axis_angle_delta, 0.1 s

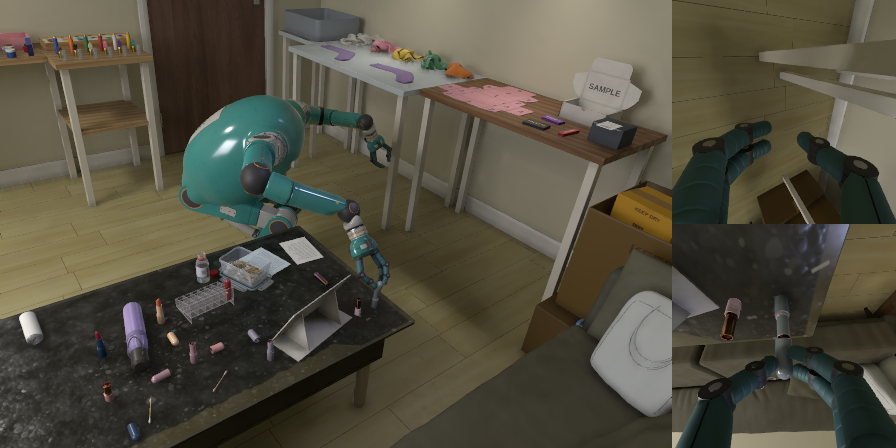R 578 -602 507, 49 -48 -73, 72 69 2, 12, tips 0 -15 145, 12 12 146, -12 16 146. L 560 414 461, 46 19 -87, 67 56 48, 27, tips 0 23 145, 12 -21 146, -12 -21 146. Base. Camera 549 -1840 1438, -8 85 -51, 99 13 6

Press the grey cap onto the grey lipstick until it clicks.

right position: -0.2 0.3 -0.1; rotation: 0.36 0.21 -0.91 0.1; gripper: 0.0; thumb: 0.0 0.6 -0.2; index: 0.0 -0.2 -0.1; middle: 0.0 -0.5 -0.2
left gripper: 2.8; thumb: 0.0 0.1 -0.1; index: 0.0 0.0 0.0; middle: 0.0 0.0 0.0
base: 0.0 0.0 0.0
